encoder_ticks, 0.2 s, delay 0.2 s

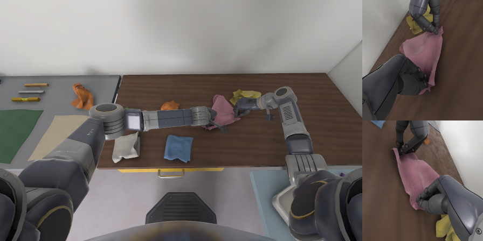R joints 46 46 -47 49 73 -77 -84, 552 -304 814, 4 7 -100, 44 89 8, 0, tips 15 48 123, 22 51 126, 5 45 125, -13 47 122, -28 49 109. L joints -2 60 -95 66 32 -49 55, 494 -141 815, 1 0 -100, -83 55 0, 0, tips 15 -41 124, 22 -51 126, 5 -47 126, -12 -46 121, -28 -49 109. Torso joints 624. Base. Head 0 57. Camera 102 -1 1471, 54 0 -84, 0 -100 0
2575,2566,1518,2603,2875,1172,1093,0,15,48,123,22,51,126,5,45,125,-13,47,122,-28,49,109,2023,2726,971,2804,2409,1491,2679,0,15,-41,124,22,-51,126,5,-47,126,-12,-46,121,-28,-49,109,624,0,0,2048,2047,2701

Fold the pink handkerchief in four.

2578,2566,1518,2612,2872,1165,1101,0,21,83,101,18,27,114,5,35,119,-13,47,122,-28,49,109,2028,2729,974,2812,2413,1484,2675,0,21,-80,102,18,-26,113,5,-36,119,-12,-48,122,-28,-49,109,623,0,0,2048,2047,2701
